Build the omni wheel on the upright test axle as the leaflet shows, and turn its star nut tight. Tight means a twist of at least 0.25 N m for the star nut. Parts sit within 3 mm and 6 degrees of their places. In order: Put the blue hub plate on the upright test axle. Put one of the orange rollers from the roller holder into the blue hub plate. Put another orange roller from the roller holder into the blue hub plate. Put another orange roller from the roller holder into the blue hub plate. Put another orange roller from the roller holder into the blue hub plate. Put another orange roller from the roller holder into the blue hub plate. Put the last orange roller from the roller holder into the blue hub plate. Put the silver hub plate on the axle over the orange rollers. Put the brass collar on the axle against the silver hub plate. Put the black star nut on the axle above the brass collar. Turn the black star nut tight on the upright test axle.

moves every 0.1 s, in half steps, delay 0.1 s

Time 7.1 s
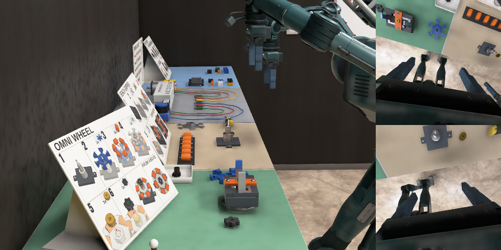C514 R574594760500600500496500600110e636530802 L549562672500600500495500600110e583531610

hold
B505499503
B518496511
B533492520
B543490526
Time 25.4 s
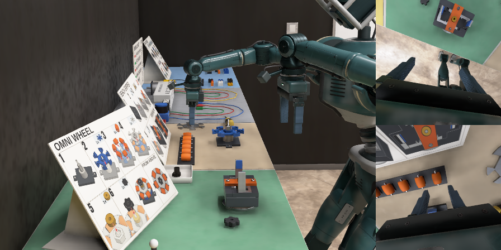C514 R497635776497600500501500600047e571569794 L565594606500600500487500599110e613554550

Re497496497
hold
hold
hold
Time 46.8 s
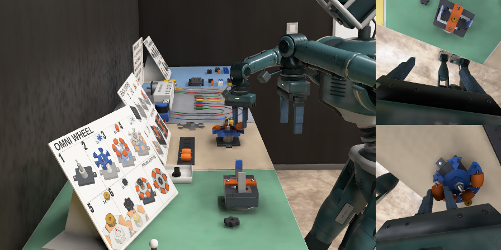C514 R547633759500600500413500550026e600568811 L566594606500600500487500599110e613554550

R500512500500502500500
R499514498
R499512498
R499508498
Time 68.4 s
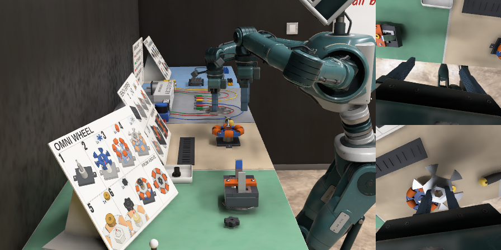C514 R527620780500600499509501600031e574560837 L542594675500600500514500599110e573554608

R544508421500486500500
R527514451498492499500
R514510479498496499500
hold
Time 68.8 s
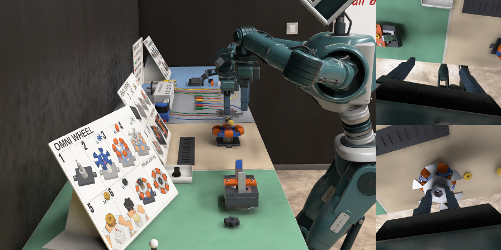C514 R536621765501600499500501600031e570561832 L542594675500600500514500599110e573554608

hold
hold
R498518501
R498536501502502499500
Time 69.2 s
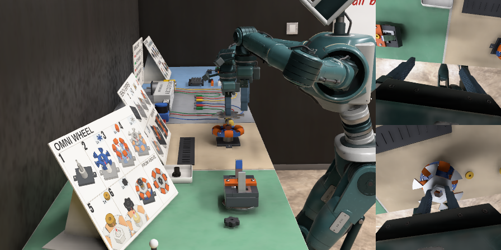C514 R536622765501600499500501600031e570561832 L542594675500600500514500599110e573554608

R499544502e495516497
R500540500e497510497
R500534500
R502530501
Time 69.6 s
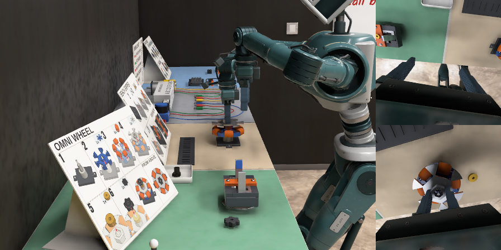C514 R536631765501600500501500600031e569564831 L542594675500600500514500599110e573554608

R500524500
R499526502
R499516502
hold
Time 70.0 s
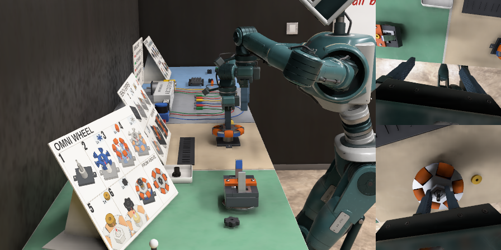C514 R536635765501600500501500600031e569566831 L542594675500600500514500599110e573554608

hold
R498506501501500498514
R498506501500500500512
hold
hold
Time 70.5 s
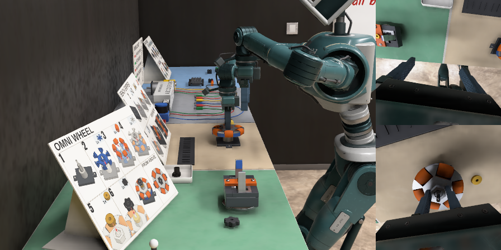C514 R535635765501600500501500600043e569567831 L542594675500600500514500599110e573554608

R501498502
R501464504
R501428511500496500500
R509430554500480500500
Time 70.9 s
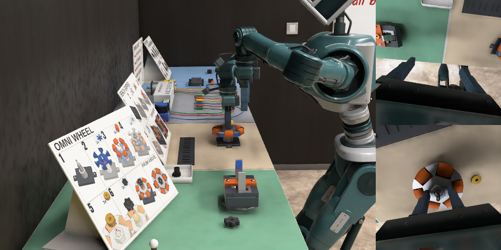C514 R535631766501600500501500600043e570564832 L542594675500600500514500599110e572554608

R519462602498460499507
R522514628498452499500e585506585
R522554622500454500500
R516582581500468500500
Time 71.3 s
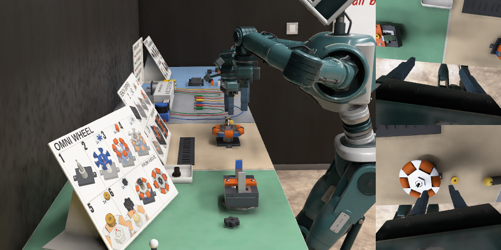C514 R539626786500600499474501597050e586564847 L542594675500600500514500599110e573554608

R508588539501484498500
R501558511
R499522502
hold
